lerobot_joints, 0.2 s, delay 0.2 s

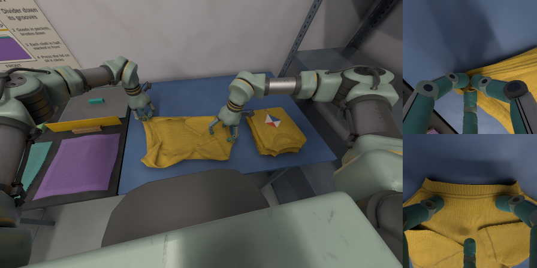R joints 84 46 -100 110 -117 80 73, 458 -183 21, 0 19 -98, -85 52 10, 74, tips 0 -45 147, 39 22 147, -39 22 146. L joints 91 19 -111 64 -104 85 -74, 614 149 25, 0 0 -100, -4 -100 0, 5, tips 0 10 146, 10 -4 146, -10 -5 145. Torso joints 327. Base. Head -12 54. Camera 98 -15 551, 57 -12 -82, -20 -98 0
{"right_j1.pos": 84.0, "right_j2.pos": 46.4, "right_j3.pos": -100.0, "right_j4.pos": 110.1, "right_j5.pos": -117.2, "right_j6.pos": 80.4, "right_j7.pos": 72.5, "right_grip.pos": 52, "right_thumb_x.pos": 0.0, "right_thumb_y.pos": -45.0, "right_thumb_z.pos": 146.7, "right_index_x.pos": 38.8, "right_index_y.pos": 22.3, "right_index_z.pos": 146.6, "right_middle_x.pos": -38.8, "right_middle_y.pos": 22.1, "right_middle_z.pos": 146.2, "left_j1.pos": 91.0, "left_j2.pos": 19.0, "left_j3.pos": -111.3, "left_j4.pos": 63.9, "left_j5.pos": -104.2, "left_j6.pos": 84.7, "left_j7.pos": -73.5, "left_grip.pos": 4, "left_thumb_x.pos": 0.0, "left_thumb_y.pos": 10.2, "left_thumb_z.pos": 145.7, "left_index_x.pos": 9.6, "left_index_y.pos": -4.2, "left_index_z.pos": 146.1, "left_middle_x.pos": -9.7, "left_middle_y.pos": -4.8, "left_middle_z.pos": 145.3, "t1.pos": 326.8, "forward.pos": 0.0, "left.pos": 0.0, "turn_left.pos": 0.0, "pan.pos": -11.6, "tilt.pos": 54.4}

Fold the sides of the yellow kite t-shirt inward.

{"right_j1.pos": 84.0, "right_j2.pos": 46.4, "right_j3.pos": -100.0, "right_j4.pos": 110.1, "right_j5.pos": -117.1, "right_j6.pos": 80.3, "right_j7.pos": 72.5, "right_grip.pos": 53, "right_thumb_x.pos": 0.0, "right_thumb_y.pos": -45.5, "right_thumb_z.pos": 146.6, "right_index_x.pos": 39.1, "right_index_y.pos": 22.4, "right_index_z.pos": 147.0, "right_middle_x.pos": -39.2, "right_middle_y.pos": 22.2, "right_middle_z.pos": 146.3, "left_j1.pos": 91.0, "left_j2.pos": 19.8, "left_j3.pos": -111.5, "left_j4.pos": 62.3, "left_j5.pos": -103.7, "left_j6.pos": 84.9, "left_j7.pos": -76.1, "left_grip.pos": 21, "left_thumb_x.pos": 0.0, "left_thumb_y.pos": 21.3, "left_thumb_z.pos": 146.5, "left_index_x.pos": 18.5, "left_index_y.pos": -10.6, "left_index_z.pos": 147.0, "left_middle_x.pos": -19.4, "left_middle_y.pos": -11.4, "left_middle_z.pos": 146.8, "t1.pos": 326.7, "forward.pos": 0.0, "left.pos": 0.0, "turn_left.pos": 0.0, "pan.pos": -11.7, "tilt.pos": 54.4}
